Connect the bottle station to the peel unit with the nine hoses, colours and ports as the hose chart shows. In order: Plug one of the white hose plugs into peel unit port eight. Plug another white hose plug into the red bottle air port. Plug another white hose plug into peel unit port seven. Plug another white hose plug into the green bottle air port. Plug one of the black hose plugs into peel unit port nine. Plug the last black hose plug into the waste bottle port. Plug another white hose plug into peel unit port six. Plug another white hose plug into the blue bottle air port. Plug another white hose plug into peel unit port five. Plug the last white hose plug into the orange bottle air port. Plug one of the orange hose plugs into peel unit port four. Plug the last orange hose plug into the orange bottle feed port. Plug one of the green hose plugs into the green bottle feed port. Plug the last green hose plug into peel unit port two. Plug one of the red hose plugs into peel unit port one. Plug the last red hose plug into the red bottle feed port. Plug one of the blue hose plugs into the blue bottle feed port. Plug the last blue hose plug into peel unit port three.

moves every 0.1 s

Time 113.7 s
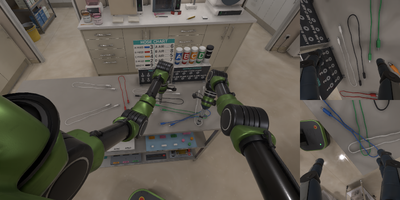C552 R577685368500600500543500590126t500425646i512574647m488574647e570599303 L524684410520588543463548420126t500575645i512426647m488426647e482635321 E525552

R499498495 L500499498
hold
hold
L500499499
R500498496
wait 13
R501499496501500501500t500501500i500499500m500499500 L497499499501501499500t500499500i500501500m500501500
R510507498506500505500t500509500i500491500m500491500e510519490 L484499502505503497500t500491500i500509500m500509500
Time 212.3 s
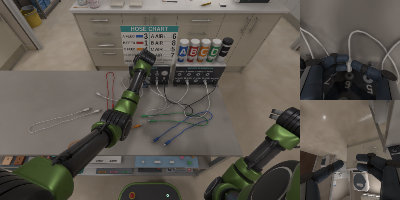C555 R646641326532572561409506541026t500477630i512521631m488521630e565658253 L488672397518598510402517508004t500510627i512489630m488488631e467627309 E500554

L499499507
L499499507501500500500
L499499507
L499499509
L499498511
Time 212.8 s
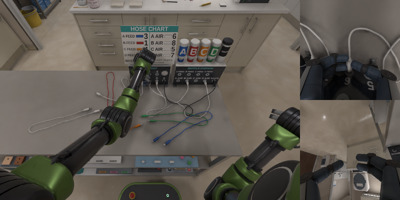C555 R646641326532572561409506541026t500477630i512521631m488521630e565658253 L488672400518598510402517508004t500510627i512489630m488488631e468625312 E500554

L499499512
L499499513
L499498513
L499499511
L499499510
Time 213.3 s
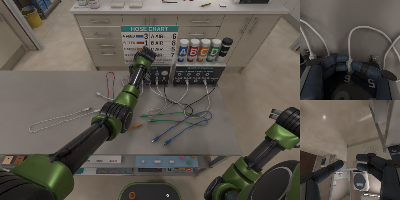C555 R646641327532572562409506541026t500477630i512521631m488521630e565658254 L488673403518598510402517508004t500510627i512489630m488488630e468622316 E500554

L499499509
L499499505
L499498501
L499499498
L499499496
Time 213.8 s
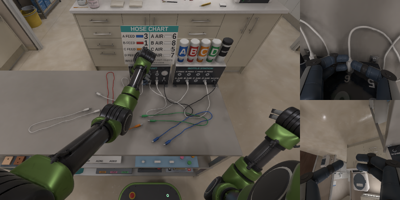C555 R646641326532572561409506541026t500477630i512521631m488521630e565658253 L488672402518598511402517508004t500510627i512489630m488488631e468623313 E500554

L499499496
hold
hold
hold
hold
R484500504499498500500 L499498498
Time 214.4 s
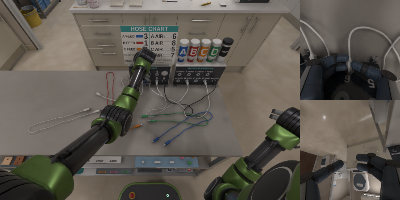C555 R645641325532572561409506541026t500477630i512521631m488521630e565658252 L488672401518598511402517508004t500510627i512489630m488488631e468624312 E500554

R467502510498496501500 L499497499t500490493i500509494m500511493
R449504516497493502500 L499495499t500502500i500498499m500500498
R439505519497491502500 L499491498t500511502i500491500m500492499
R433506521496490502500 L497480493t500512503i500489501m500491500
R430506522496489502500 L492469487501499500500t500511503i500491501m500491501
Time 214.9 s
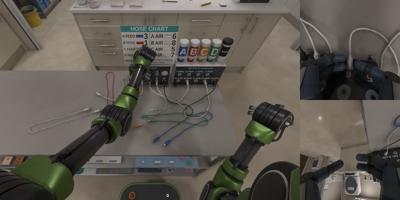C555 R622643334524576561405506530026t500477630i512521631m488521630e559659249 L488668400518598511402517508021t500520629i512481630m488481630e468624312 E500554

R428506523495489502500 L477465478503497501500t500505501m500496501
R428506523496489502500 L461469470506495502500t500501500i500499500
R428506523495489502500 L446477464509494502500
R428506523496489502500 L439485462511494503500
R427506524495489502500 L435489462511494504500
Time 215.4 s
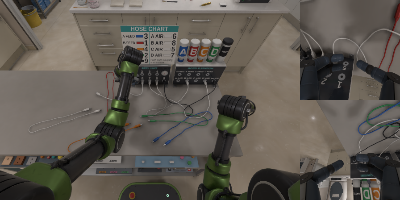C555 R591646344513580558401505514026t500477630i512521631m488521630e556659249 L469657387514596524401514503027t500523630i512479631m488479631e460637301 E500554

R427507524495489502500 L434491462511493504500
R428507524495489502500 L434491463509492504500
R429507524495489501500 L434491463507491504500
R429506524495489501500 L435491463506490504500
R428506524495489501500 L435491463505490503500
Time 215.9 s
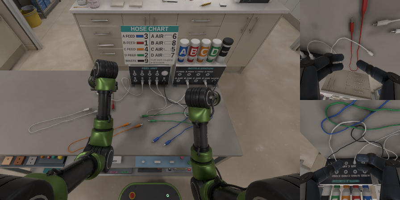C555 R559650355503585553400505498026t500477630i512521631m488521630e553658258 L440653372505593537401509491027t500523630i512479631m488479631e449649284 E500554

R428506524495489501500 L435491463506490503500
R429506524495489501500 L435490463507491504500
R429506523495488501500 L435491463507492505500
R430506523496489501500 L436491463508492506500
R432506522496489500500 L436491463508492506500
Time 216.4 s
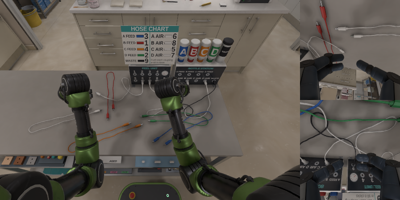C555 R528653366495589546402504482026t500477630i512521631m488521630e544654271 L412649356495588547402505480027t500523630i512479631m488479631e442655271 E500554

R437506521496490500500 L437490463508492506500
R445505518496491500500 L437490463507492506500
R455504515497493500500 L437491463507492506500
R472502509 L437491463508493506500
L438490463508493507500
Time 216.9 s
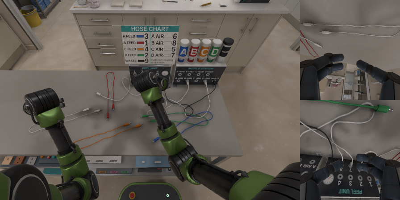C555 R507655372491591541404504471026t500477630i512521631m488521630e534649280 L383645341482581556405500469027t500523630i512479631m488479631e438657259 E500554

R498499500500499501500 L440490464507493507500
L444491467506493506500
L451492471506494506500
R501500499 L458493475505495505500
L466494480504496504500
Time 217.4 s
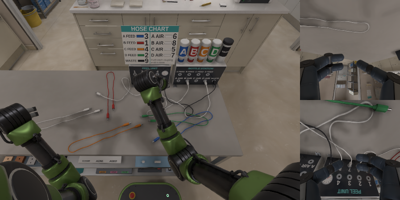C555 R507655373490591541405503470026t500477630i512521631m488521630e533648280 L362642329472575560408496462027t500523630i512479631m488479631e436658253 E500554

L474495484503496503500
L485497490
hold
hold
L501499499500500501500
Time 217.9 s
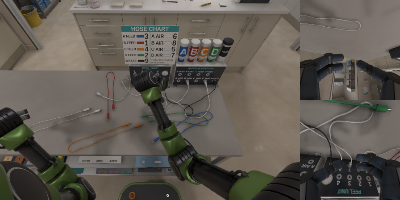C555 R507655373490591541405503470026t500477630i512521631m488521630e534648280 L354641325468572561409495458027t500523630i512479631m488479631e435658253 E500554

hold
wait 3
L502499499
R502499499 L503498499
hold
hold
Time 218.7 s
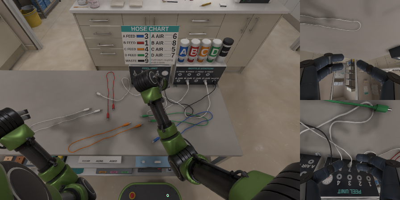C555 R507655373490591541405503470026t500477630i512521631m488521630e534648280 L355640325467572561409494458027t500523630i512479631m488479631e435658252 E500554

hold
B500501500
B500508500
B500520500
B500534500
B500545500
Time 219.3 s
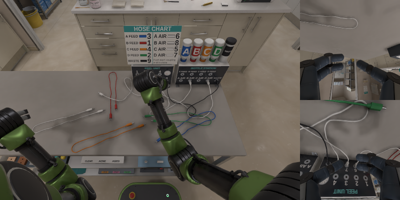C555 R506655373490591541405502470026t500477630i512521631m488521630e531649280 L354639325467572561409494458027t500523630i512479631m488479631e433658252 E500554

B500553500
B500555500
B500552499
B500545499
B500535500
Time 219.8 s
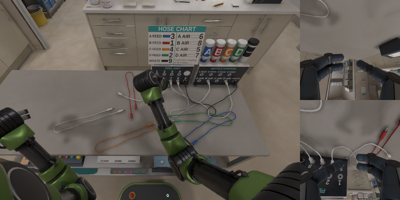C555 R508655373491591541405503470026t500477630i512521631m488521630e535649280 L356641325468572561409495459027t500523630i512479631m488479631e437658253 E500554

B500522500
hold
hold
hold
L501499499
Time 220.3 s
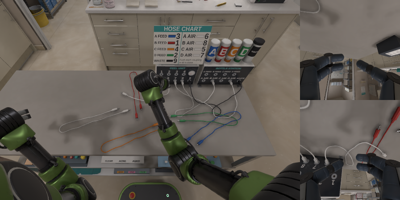C555 R508655373490591541404503470026t500477630i512521631m488521630e533649280 L355640325467572561409494459027t500523630i512479631m488479631e435658252 E500554

hold
hold
hold
hold
hold
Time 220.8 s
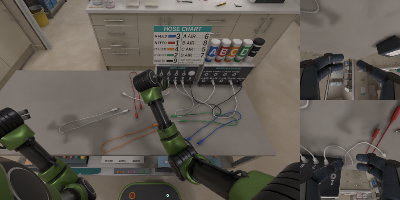C555 R508655373490591541405503470026t500477630i512521631m488521630e534648280 L355641325468572561409494458027t500523630i512479631m488479631e435658253 E500554

R486501504497493499500
R468502509494485498500
R449503516490477497500
R440504519488473495500
R433504521488470494500
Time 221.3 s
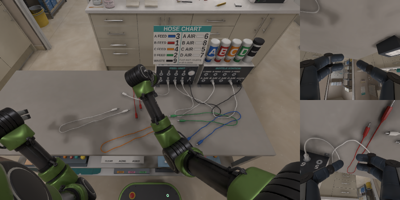C555 R493657377486595528414502449026t500477630i512521631m488521630e527643287 L355641325467572561409494458027t500523630i512479631m488479631e435658253 E500554

R430504521488468493500 L501499499
R433506520489469493500
R441510517491473493500
R456521512494479494500
R471531508497486496500
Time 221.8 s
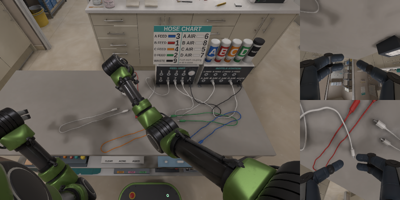C555 R467660385489599508441500420026t500477630i512521631m488521630e512625300 L355641325467572561409494458027t500523630i512479631m488479631e435658252 E500554

R486535503
R495531501500497500500
R500519500
hold
R501501499
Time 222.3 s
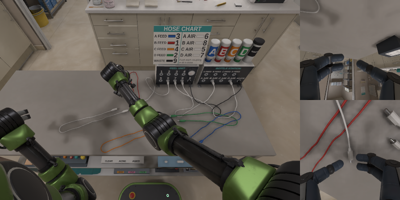C555 R461673386492600504449499414026t500477630i512521631m488521630e510624301 L355640325468572561409494458027t500523630i512479631m488479631e435658252 E500554

hold
hold
R503504497501500500500t500502499i500499500m500499500
R505510495t500507496i500495498m500495498
R505515495t500503498i500498499m500498499
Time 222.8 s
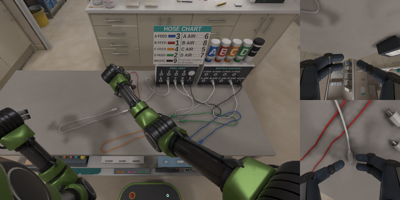C555 R462675385492600505448500414021t500481628i512519630m488519630e511625300 L355641325468572561409494458027t500523630i512479631m488479631e435658252 E500554

R504516496t500508497i500494498m500494498
R502514498t500500501i500499500m500499500
R501511499t500505498i500495499m500496499
R501507499t500496503i500502502m500502502
hold
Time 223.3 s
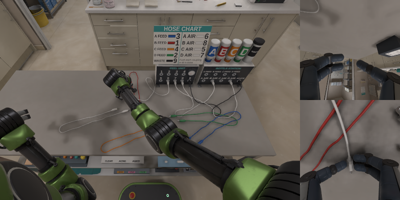C555 R463680385492599505448500414015t500484628i512516630m488516630e512626299 L355641325468572561409494458027t500523630i512479631m488479631e435658252 E500554

hold
hold
Rt500504500i500495500m500495500
R501501499
R501502499t500505500m500495500
R501503499t500504501i500495500m500495500
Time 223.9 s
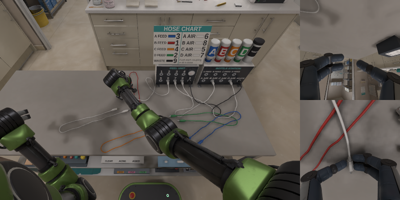C555 R463680385492599506448500414011t500485629i512513630m488514631e512626299 L355641325468572561409494458027t500523630i512479631m488479631e435658252 E500554

Rt500499501i500495500m500499500
R501504498i500498501
Rt500506496i500496497m500494496
Rt500514490i500491494m500489493
R501504499t500520486i500487492m500485491
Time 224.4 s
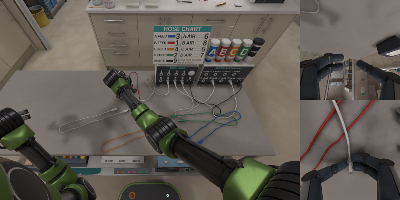C555 R463681385492599506448501414007t500487628i512510630m488512630e512626299 L355641325468572561409494458027t500523630i512479631m488479631e435658253 E500554

Rt500517488
hold
hold
R501487499
R503470499
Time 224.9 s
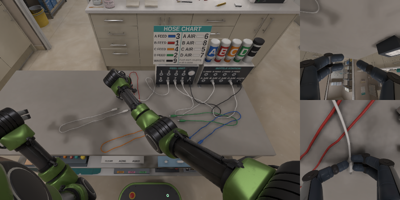C555 R463681385492600505448500414005t500489626i512510629m488512629e512626299 L355641325468572561409494458027t500523630i512479631m488479631e435658253 E500554

R509449500501501501500
R518440499501504500500
R533440500500507500500
R545445500499510500500
R555450501499512500500
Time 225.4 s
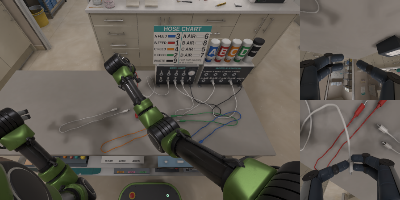C555 R472657386491599507443501418004t500490626i512510630m488512630e515627300 L355640325468572561409494459027t500523630i512479631m488479631e436658253 E500554

R560454501499513499500
R565461502499514499500
R568469502499515499500
R572480502499516499500
R574489501499516499500
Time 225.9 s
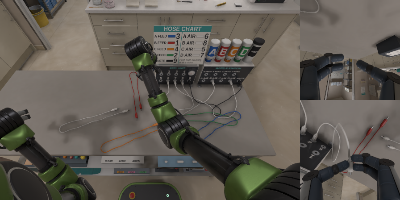C555 R499641386493599508427500432004t500490626i512511630m488512630e524629304 L355641325468572561409494459027t500523630i512479631m488479631e435658252 E500554

R576495502499516499500
R576498502500516499500
R576499501499516499500
R575500501499517500500
R575501501499517500500
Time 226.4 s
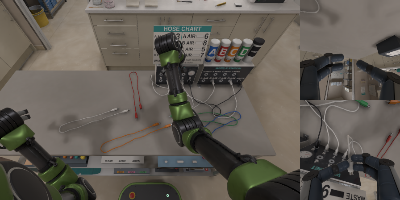C555 R532640388495600508412500452004t500490626i512511630m488512630e538633305 L355641325468572561409494459027t500523630i512479631m488479631e435658252 E500554

R574505501500516499500
R573513501500516499500
R570522502500515499500
R566531502500515500500
R563538501500514500500
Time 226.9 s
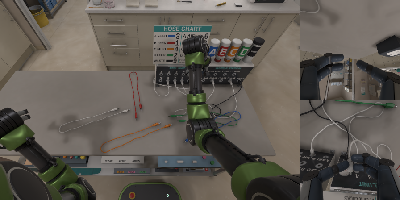C555 R563647389497600508403500474004t500490626i512511630m488512630e552635305 L355640325468572561409494459027t500523630i512479631m488479631e435658252 E500554

R557541502500512499500
R550542505500511499500
R538540509500508499500
R526538512500506500500
R514532514
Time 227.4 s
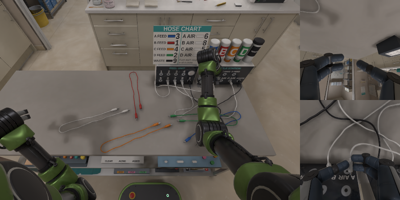C555 R583666392499600507401500490004t500490626i512511630m488512630e560636304 L355640325467572561409494459027t500523630i512479631m488479631e435658252 E500554

R506525513
R502514508
hold
R500501500
hold
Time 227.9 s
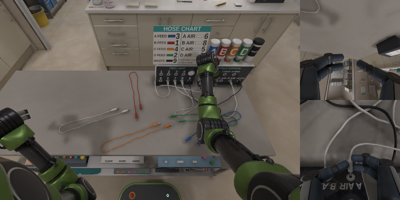C555 R585672396499600508400500491004t500490626i512511630m488512630e561635305 L355640325467572561409494458027t500523630i512479631m488479631e435658252 E500554

hold
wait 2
R500499502499501500500
R500499506
R500499509499501500500
R501499509
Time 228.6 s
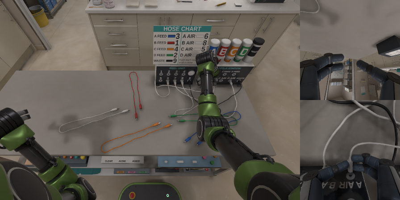C555 R585672397499600507400500492004t500490626i512511630m488512630e561633307 L355640325467572561409494458027t500523630i512479631m488479631e435658252 E500554

R501499507
R501498507
R500498508
R500498511
R500499512
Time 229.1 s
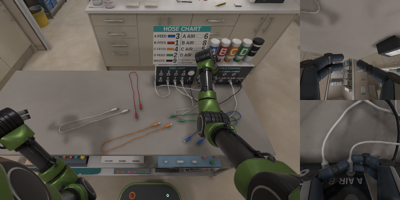C555 R585673401499600506400500492004t500490625i512511630m488512630e561630311 L355640325467572561409494458027t500523630i512479631m488479631e435658253 E500554

R501498513
R501498513
R501499510
hold
R501498508
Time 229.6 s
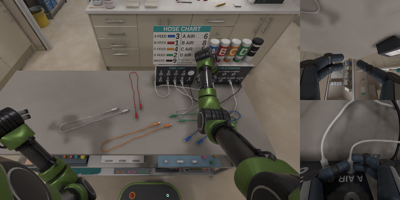C555 R585673404499600506400500492004t500490625i512511630m488512630e561628314 L355640326467572561409494458027t500523630i512479631m488479631e435658254 E500554

R501498505
R501498501
R500498498
R500498495
hold
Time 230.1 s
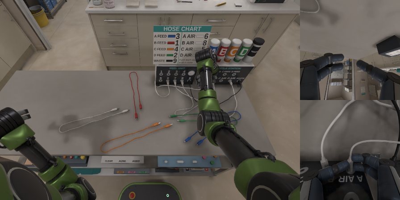C555 R585672402499600507400500492004t500490625i512511630m488512630e561630311 L355641325467572561409494459027t500523630i512479631m488479631e435658253 E500554

hold
hold
R500498498t500514491m500485491 L514502502498506499500
R500497500t500508495i500492494m500490494 L530505506495513498500
R500496500t500497501i500502498m500501498 L548508512492521497500
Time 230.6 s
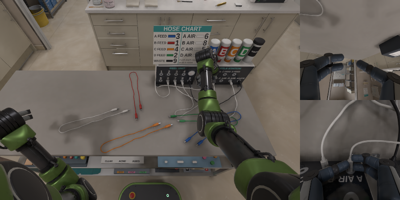C555 R585672401499600506400500492004t500490625i512511630m488512631e561630310 L359641326472574561407494464027t500523630i512479631m488479631e436658251 E500554

R501492499t500489504i500509501m500508500 L557510514491525496500
R502481494t500488504i500510501m500509500 L564511517489528497500
R505470486502501500500t500489504m500508501 L567512518488529497500
R514464473505504499500t500495501 L569513519488530498500
R525465461508506499500t500499500m500501500 L569513519488531499500
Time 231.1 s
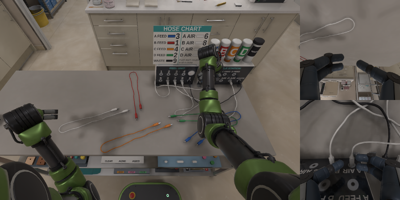C555 R587663398500600509400500493027t500477630i512521631m488521631e562632308 L387647333499584554400495505027t500523630i512479631m488479631e440659249 E500554

R535472451511508499500 L570513519488531501500
R541479446513510499500 L570512519488531502500
R544484444514511499500 L570512519488531503500
R546486444514511498500 L570512520489531504500
R546486444514511498500 L570513520489530505500
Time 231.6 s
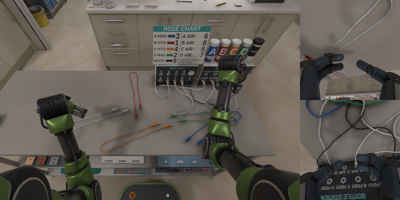C555 R604654376504596528400502508027t500478629i512521631m488521631e567646290 L417653342516593533413497550027t500523630i512479631m488479631e442659252 E500554

R545486443514511497500 L570514520490530505500
R545486443514510496500 L571513520490530506500
R544486443514510496500 L570513520491531507500
R544486444514510495500 L567514519492529508500
R543486445514511495500 L562517517494527508500
